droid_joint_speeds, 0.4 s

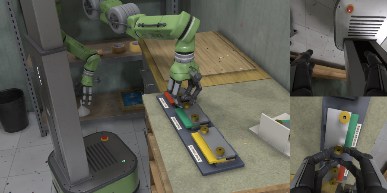R joints 83 1 70 32 134 128 -122, 142 -672 924, 0 0 -100, -99 11 0, 18, tips 18 -17 146, 18 17 147, -18 8 144, -18 -8 144. L joints -6 -20 -12 79 158 85 -110, 59 189 552, -42 0 -91, 0 -100 0, 126, tips 18 74 147, 18 -74 147, -18 -74 147, -18 74 147. Torso joints 749. Base. Camera -415 -1376 1465, 43 75 -50, 85 -53 -5

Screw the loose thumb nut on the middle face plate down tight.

[-0.05, 0.22, -0.43, 0.31, -0.11, 0.18, 2.06, 0.98, 0.000, 0.004, 0.001, 0.000, -0.004, 0.000, 0.000, 0.000, 0.000, 0.000, 0.000, 0.000, 0.00, 0.00, 0.00, 0.00, 0.00, 0.00, 0.00, 0.00, 0.000, 0.000, 0.000, 0.000, 0.000, 0.000, 0.000, 0.000, 0.000, 0.000, 0.000, 0.000, 0.000, 0.000, 0.000, 0.000]
